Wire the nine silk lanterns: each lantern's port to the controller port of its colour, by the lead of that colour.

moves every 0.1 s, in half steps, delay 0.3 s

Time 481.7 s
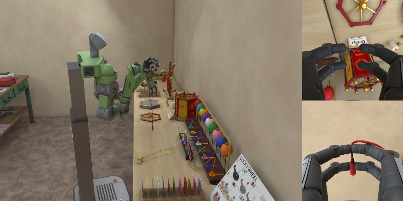C520 R509598713575466443489579439000t518493631i518505630m482510628r482489628e445682713 L509692828527596512502487599020t519518631i518482631m482481631r482519631e436680795

R525626536465496521500
R539628522465506521500
R552624510467512522500
R561620498468518524500
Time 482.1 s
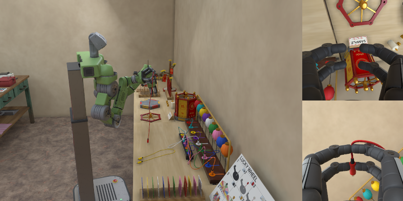C520 R510620724592469476502565424000t518493631i518505630m482510628r482489628e432693692 L509692827527596512502487599020t519518631i518482631m482481631r482519631e437680795

R570614493468520524500
R576610489472522524500
R582608487475522526500
R582604487477522525500
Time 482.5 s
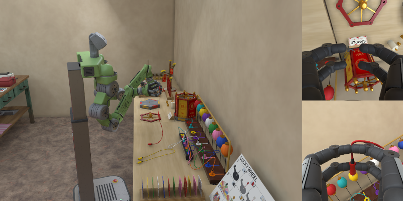C520 R522647726594478473485543411000t518493631i518505630m482510628r482489628e429697684 L509692827527596512502487599020t519518631i518482631m482481631r482519631e436680795

R582606487481526524500
R580606487484528522500
R578608488486524522500
R573612490488516521500
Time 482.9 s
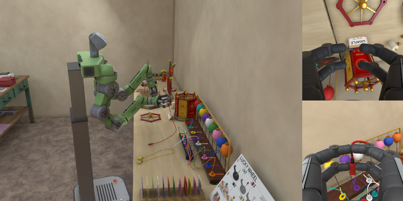C520 R538668723592486462466524409000t518493631i518505630m482510628r482489628e433699690 L509692827527596512502487599020t519518631i518482631m482481631r482519631e436680795

R563616491491506516500
R552618493494500513500
R536608494
R522588497
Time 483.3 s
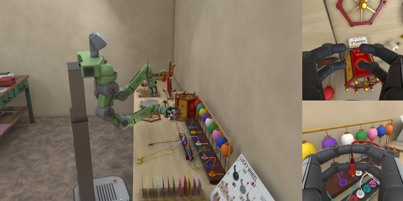C520 R556695720585495447447505415000t518493631i518505630m482510628r482489628e445700700 L509692827527596512502487599020t519518631i518482631m482481631r482519631e436680795

R510566499
R504544501
R500522500
hold
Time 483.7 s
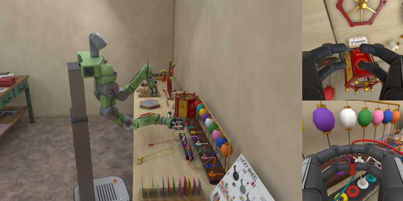C520 R564718719585497447447501415000t518493630i518505630m482510628r482489628e452701704 L509692827527596512502487599020t519518631i518482631m482481631r482519631e436680795

R497500499501500502500
hold
hold
hold
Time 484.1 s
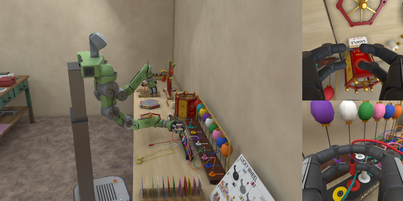C520 R564722719585497448448501415000t518493630i518505630m482510628r482489628e453702705 L509692827527596512502487599020t519518631i518482631m482481631r482519631e436680795

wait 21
R499510496499500498500e500514500
R498520494
R498526494
R499522496
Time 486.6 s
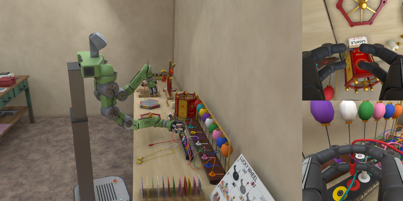C520 R564722720585498448448501415000t518494630i518505631m482510628r482489628e453702705 L509692827527596512502487599020t519518631i518482631m482481631r482519631e436680795

R497522499
R498514501
R503506503
R511500507
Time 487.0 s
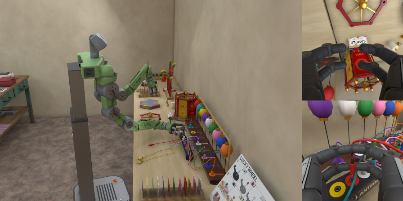C520 R564727719585497448448501415000t518494630i518505631m482510628r482489628e454704705 L509692827527596512502487599020t519518631i518482631m482481631r482519631e436680795

R513498508
R511498509
R506498504
hold
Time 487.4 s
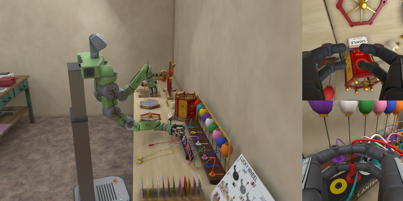C520 R565729720585497448448501415000t518494630i518505631m482510628r482489628e456704707 L509692827527596512502487599020t519518631i518482631m482481631r482519631e436680795

R494494496
R489490491
R486490490
R489494491
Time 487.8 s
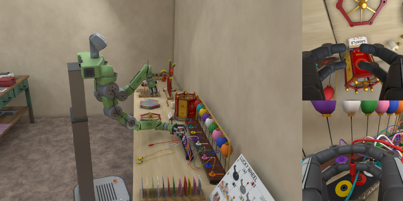C520 R567729721585497447447501415000t518494630i518505631m482510628r482489628e458703709 L509692827527596512502487599020t519518631i518482631m482481631r482519631e436680795

R494496496
R497498497
hold
hold
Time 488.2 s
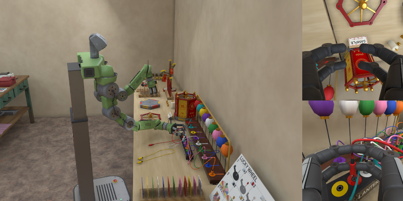C520 R565728720585497448448501415000t518494630i518505631m482510628r482489628e455704706 L509692827527596512502487599020t519518631i518482631m482481631r482519631e436680795

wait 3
R497500499
R497502499
R497504499
R499506498
R497508499
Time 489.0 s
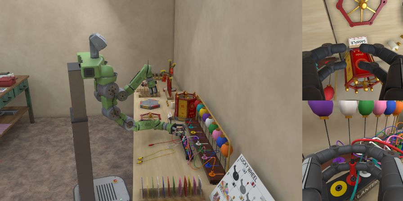C520 R565728719585497448448501415000t518494630i518505631m482510628r482489628e455704706 L509692827527596512502487599020t519518631i518482631m482481631r482519631e436680795

R494504496
R491500492
R490498489m500469474
R489498487r500532474
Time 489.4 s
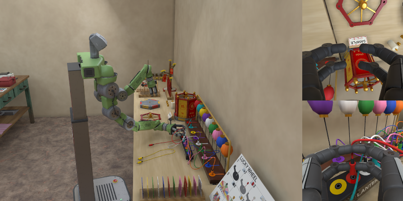C520 R565729719585497447448501415000t518494630i518505631m482510628r482489628e455704706 L509692827527596512502487599020t519518631i518482631m482481631r482519631e436680795

R490498489
R490498491
hold
Ri500466466
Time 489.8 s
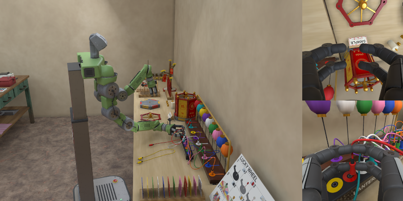C520 R563729718585497448448501415000t518494630i518505631m482510628r482489628e453705705 L509692827527596512502487599020t519518631i518482631m482481631r482519631e436680795

R504494505
R510490509
R512490511
R510494511
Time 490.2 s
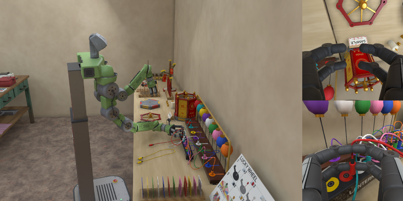C520 R562729717585497448448501415000t518494630i518505631m482510628r482489628e452705704 L509692827527596512502487599020t519518631i518482631m482481631r482519631e436680795

hold
R501498502
hold
hold
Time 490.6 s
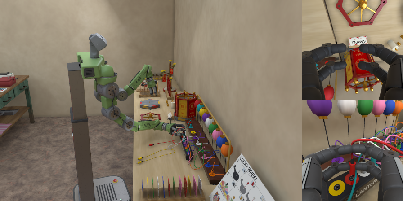C520 R564728719585497447447501415000t518494630i518505631m482510628r482489628e455704706 L509692827527596512502487599020t519518631i518482631m482481631r482519631e436680795

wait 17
R499502498
R499508496
R499510496
R497512499
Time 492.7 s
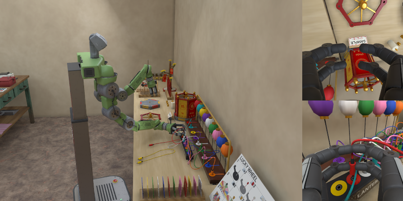C520 R565728719585497448448501415000t518494630i518505631m482510628r482489628e455704706 L509692827527596512502487599020t519518631i518482631m482481631r482519631e436680795

R498512501501500502500
R497514499
R499520498
R499526498
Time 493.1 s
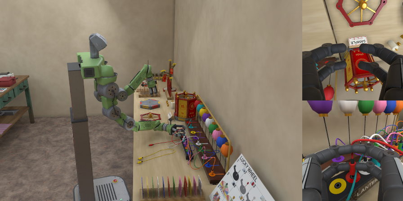C520 R565730719585497448448501415000t518494630i518505631m482510628r482489628e455704706 L509692827527596512502487599020t519518631i518482631m482481631r482519631e436680795

hold
R499516496
hold
hold
